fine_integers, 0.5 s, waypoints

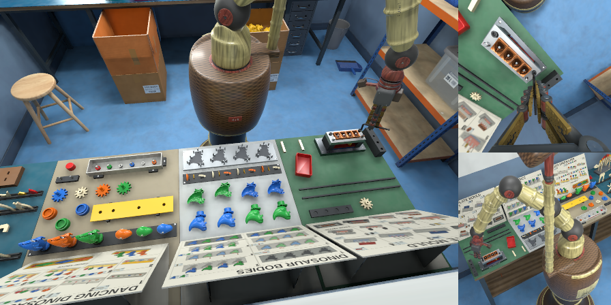R 369 522 138, 14 16 -98, -75 66 0, 4. Base. Camera 877 -134 800, -56 10 -83, 14 99 2
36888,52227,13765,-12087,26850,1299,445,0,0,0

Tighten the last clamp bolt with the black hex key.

37032,52369,12873,-12470,27947,437,0,-2,15,1
